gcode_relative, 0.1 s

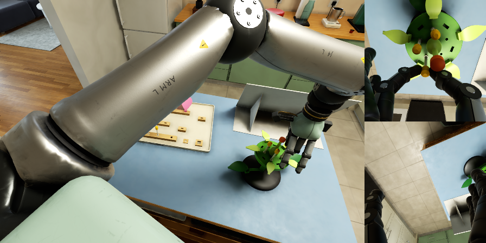R 464 -377 481, 0 0 -100, 0 100 0, 126, tips 0 -75 145, 23 74 147, 0 74 147, -23 74 147. L 590 -65 226, -3 1 -100, 96 26 -3, 8, tips 0 14 144, 23 -78 145, 0 -12 146, -23 -78 145. Base. Head 34 48. Camera 121 41 717, 56 37 -74, 55 -83 0

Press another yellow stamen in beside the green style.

T2 G91 G1 X-0.2 Y-0.2 Z-1.3 A0.0 B0.0 C0.0 S0.0
